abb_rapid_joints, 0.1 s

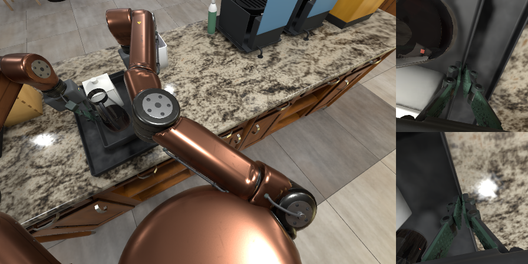R joints 131 -9 127 59 70 95 -24, 751 -74 101, -1 -1 -100, 6 -100 1, 4. L joints 100 55 -69 65 -79 97 -143, 697 179 82, 1 -10 -99, -6 99 -10, 6. Torso joints 262. Camera 165 -30 641, 42 -23 -88, -47 -88 0
T_ROB_R: MoveAbsJ [130.9,-8.6,126.6,59.2,70.1,94.8,-23.7], vmax, fine, tool0;
T_ROB_R: g_MoveTo 4.3;
T_ROB_L: MoveAbsJ [99.5,54.5,-69.0,65.0,-79.3,97.1,-143.2], vmax, fine, tool0;
T_ROB_L: g_MoveTo 6.0;
Set_torso [261.6];

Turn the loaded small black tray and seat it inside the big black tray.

T_ROB_R: MoveAbsJ [129.2,-9.1,126.7,50.4,72.0,95.7,-15.7], vmax, fine, tool0;
T_ROB_R: g_MoveTo 0.0;
T_ROB_L: MoveAbsJ [97.8,58.9,-69.0,62.7,-77.8,97.5,-149.5], vmax, fine, tool0;
T_ROB_L: g_MoveTo 0.0;
Set_torso [264.7];
